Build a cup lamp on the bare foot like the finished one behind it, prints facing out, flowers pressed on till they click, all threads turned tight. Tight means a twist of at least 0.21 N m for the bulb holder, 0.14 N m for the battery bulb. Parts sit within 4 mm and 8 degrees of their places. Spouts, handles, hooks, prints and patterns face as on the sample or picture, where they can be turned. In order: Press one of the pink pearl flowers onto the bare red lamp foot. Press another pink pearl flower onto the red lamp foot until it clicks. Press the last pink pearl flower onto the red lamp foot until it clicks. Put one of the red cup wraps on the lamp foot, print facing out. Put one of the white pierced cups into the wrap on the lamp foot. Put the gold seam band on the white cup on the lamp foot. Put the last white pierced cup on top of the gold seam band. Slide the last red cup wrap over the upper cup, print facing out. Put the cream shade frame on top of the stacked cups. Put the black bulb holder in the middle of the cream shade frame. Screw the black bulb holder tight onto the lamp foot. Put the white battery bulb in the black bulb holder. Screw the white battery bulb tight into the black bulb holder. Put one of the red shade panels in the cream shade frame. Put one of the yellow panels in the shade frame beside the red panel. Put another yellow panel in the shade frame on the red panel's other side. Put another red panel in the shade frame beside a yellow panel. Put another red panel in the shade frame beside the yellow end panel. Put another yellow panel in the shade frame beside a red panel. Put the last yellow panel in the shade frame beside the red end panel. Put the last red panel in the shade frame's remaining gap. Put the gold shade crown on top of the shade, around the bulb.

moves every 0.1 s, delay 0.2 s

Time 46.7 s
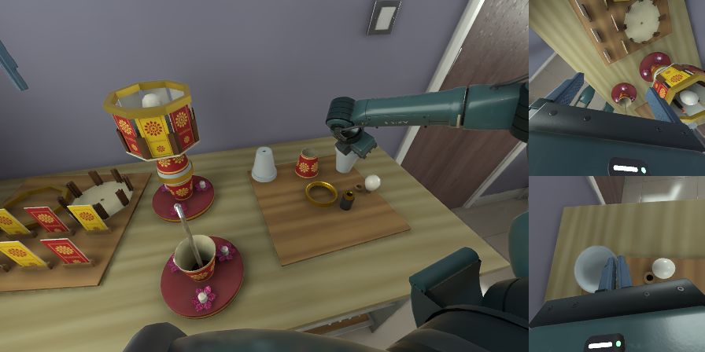C541 R570599385551577539553508415004e596531317 L403530318500600500559500581110e400488244 E476541

hold
hold
R500491499
R498481498500499500500
R489470491500495500500
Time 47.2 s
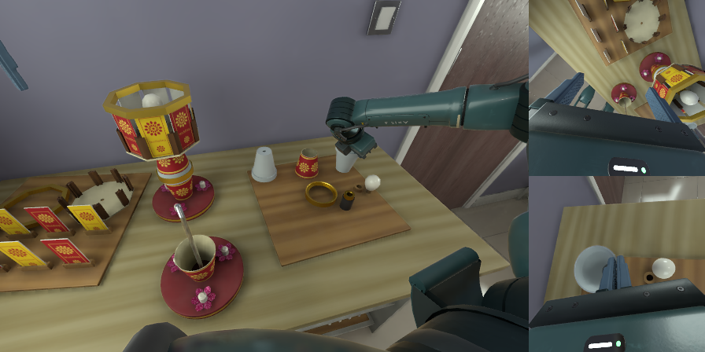C541 R570598384551577539553508415004e596531317 L403530318500600500559500581110e400488244 E476541

R479463483500491500500
R469460475500488500500
R462462469500487500500
R458466466500485500500
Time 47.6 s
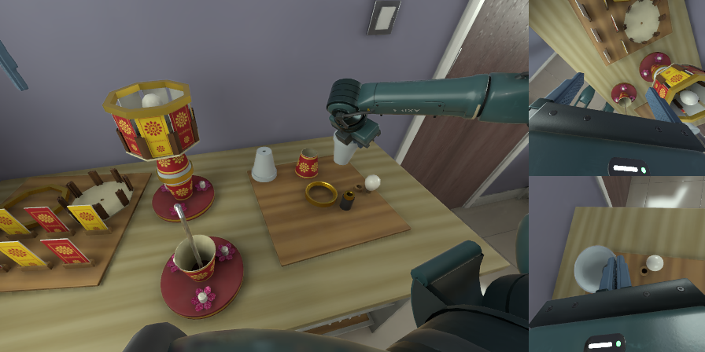C541 R562583378546577545562508422004e599527314 L403530318500600500559500581110e400488244 E476541

R456469464500485500500
R454471462499485500500
R453472462499485499500e484478507
R453473462500485499500
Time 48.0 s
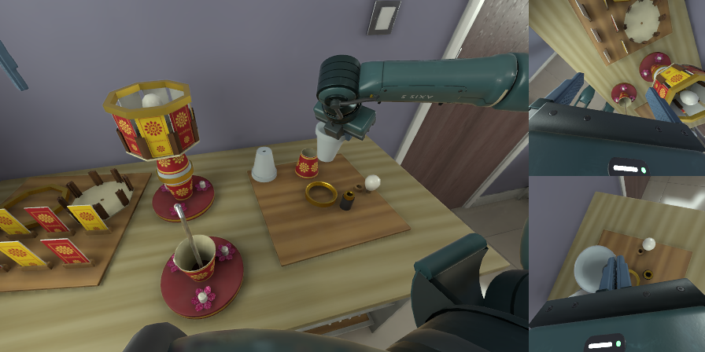C541 R544569363535577554577508437004e597522314 L403530318500600500559500581110e400488244 E476541

R452474461500485500500
R452476460499485500500
R451477460499485500500e467468505
R451478460499485500500e463461499
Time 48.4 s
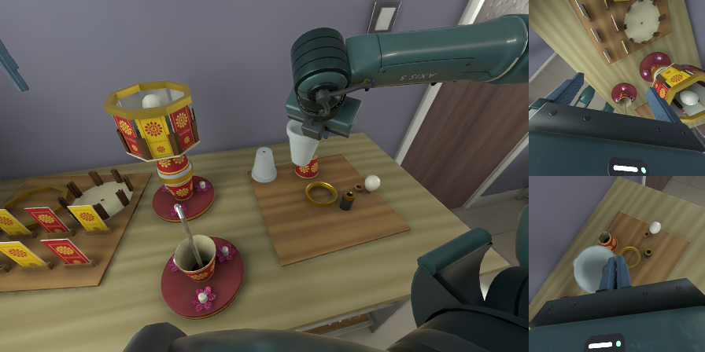C541 R525559347523576560589508456004e587513317 L403531318500600500559500581110e400489244 E476541

R451478459500485500500e461463497
R451479458499485501500e459470498
R450480459499485501500e457474497
R449481458499484500500e454476494
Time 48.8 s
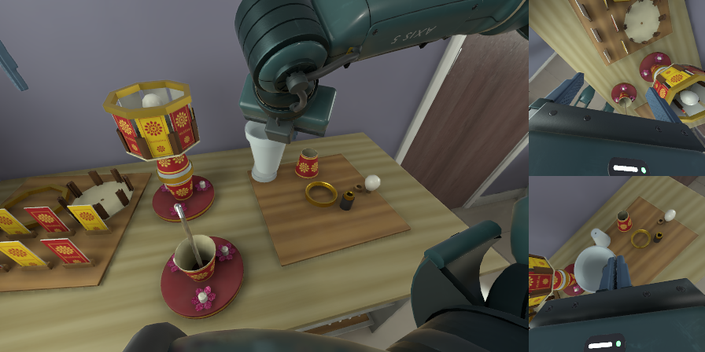C541 R506549330510576564597507476004e571498317 L403530318500600500559500581110e400489244 E476541

R449483458500484500500e454479491
R454486461499487500500e457482490
R460490466499490501500e461486489
R470496475499494501500
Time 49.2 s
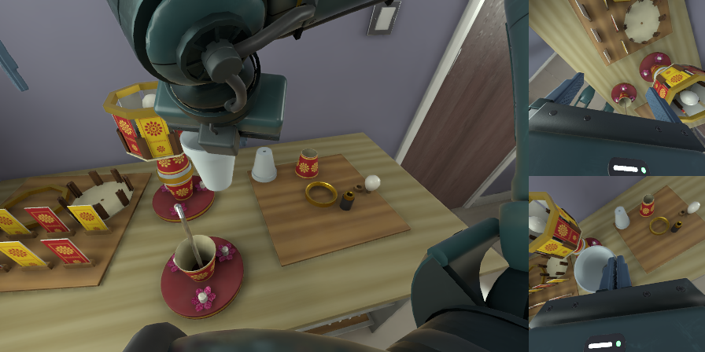C541 R486542312497577564600507497004e552489313 L403531318500600500559500581110e400489244 E476541

R481501484500497501500
R491502492
R497501497500499500500
hold
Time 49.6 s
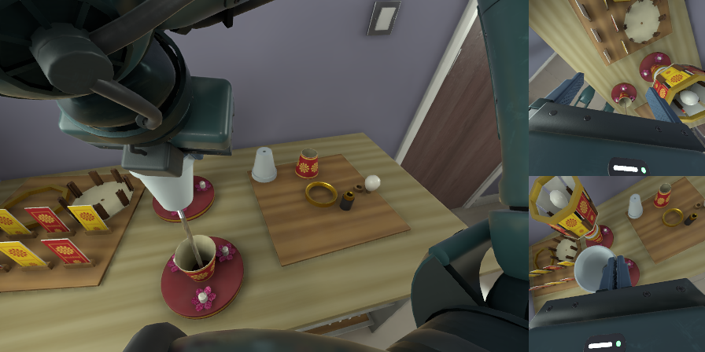C541 R477541304492577564600508502004e543486310 L403531318500600500559500581110e400489244 E476541

hold
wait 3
R501500501
hold
hold
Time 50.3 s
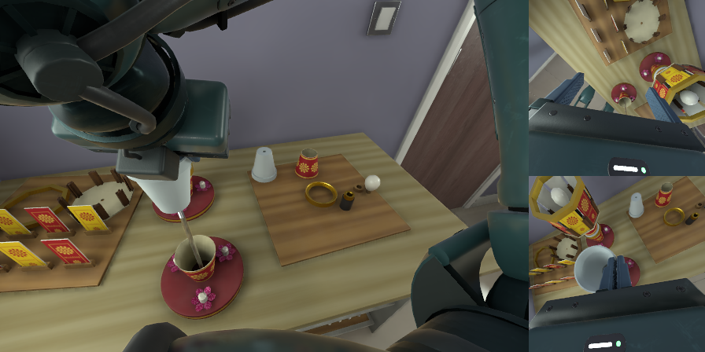C541 R477541304492577564600508503004e543486310 L403531318500600500559500581110e400489244 E476541

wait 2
R500503500500500499500
R500505500
R499506500500500499500
R499506500500500499500
